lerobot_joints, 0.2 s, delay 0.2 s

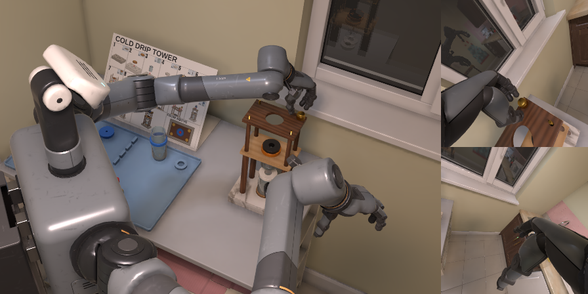R joints 79 94 -65 133 75 -69 64, 543 -225 1337, 0 0 -100, 100 0 0, 96, tips 17 -13 122, 29 106 123, 6 107 125, -18 107 121. L joints 46 41 -32 83 32 -77 44, 724 259 1183, 1 0 -100, -98 -19 0, 30, tips 16 -23 123, 26 -69 124, 6 -70 125, -13 -40 66. Torso joints 868. Base. Camera -14 -780 2315, 30 62 -72, 91 -40 3
{"right_j1.pos": 79.1, "right_j2.pos": 94.2, "right_j3.pos": -65.2, "right_j4.pos": 132.6, "right_j5.pos": 74.7, "right_j6.pos": -68.8, "right_j7.pos": 63.7, "right_grip.pos": 100, "right_thumb_x.pos": 16.8, "right_thumb_y.pos": -12.7, "right_thumb_z.pos": 121.9, "right_index_x.pos": 29.1, "right_index_y.pos": 106.0, "right_index_z.pos": 123.5, "right_middle_x.pos": 5.6, "right_middle_y.pos": 107.0, "right_middle_z.pos": 124.6, "right_ring_x.pos": -18.0, "right_ring_y.pos": 106.8, "right_ring_z.pos": 121.1, "left_j1.pos": 46.0, "left_j2.pos": 40.6, "left_j3.pos": -31.8, "left_j4.pos": 83.3, "left_j5.pos": 31.8, "left_j6.pos": -76.7, "left_j7.pos": 44.1, "left_grip.pos": 32, "left_thumb_x.pos": 16.4, "left_thumb_y.pos": -22.7, "left_thumb_z.pos": 123.3, "left_index_x.pos": 25.5, "left_index_y.pos": -69.1, "left_index_z.pos": 124.5, "left_middle_x.pos": 5.6, "left_middle_y.pos": -69.8, "left_middle_z.pos": 124.7, "left_ring_x.pos": -13.1, "left_ring_y.pos": -40.4, "left_ring_z.pos": 66.3, "t1.pos": 868.3, "forward.pos": 0.0, "left.pos": 0.0, "turn_left.pos": 0.0}

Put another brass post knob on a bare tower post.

{"right_j1.pos": 79.0, "right_j2.pos": 94.2, "right_j3.pos": -65.3, "right_j4.pos": 132.7, "right_j5.pos": 74.6, "right_j6.pos": -68.7, "right_j7.pos": 63.8, "right_grip.pos": 100, "right_thumb_x.pos": 16.8, "right_thumb_y.pos": -12.7, "right_thumb_z.pos": 121.9, "right_index_x.pos": 29.1, "right_index_y.pos": 105.9, "right_index_z.pos": 123.5, "right_middle_x.pos": 5.6, "right_middle_y.pos": 107.0, "right_middle_z.pos": 124.6, "right_ring_x.pos": -18.0, "right_ring_y.pos": 106.8, "right_ring_z.pos": 121.1, "left_j1.pos": 36.3, "left_j2.pos": 50.6, "left_j3.pos": -22.5, "left_j4.pos": 102.3, "left_j5.pos": 39.8, "left_j6.pos": -82.8, "left_j7.pos": 39.2, "left_grip.pos": 31, "left_thumb_x.pos": 16.6, "left_thumb_y.pos": -23.2, "left_thumb_z.pos": 123.3, "left_index_x.pos": 26.1, "left_index_y.pos": -69.1, "left_index_z.pos": 124.5, "left_middle_x.pos": 5.6, "left_middle_y.pos": -70.1, "left_middle_z.pos": 124.7, "left_ring_x.pos": -13.3, "left_ring_y.pos": -40.3, "left_ring_z.pos": 66.0, "t1.pos": 868.9, "forward.pos": 0.0, "left.pos": 0.0, "turn_left.pos": 0.0}
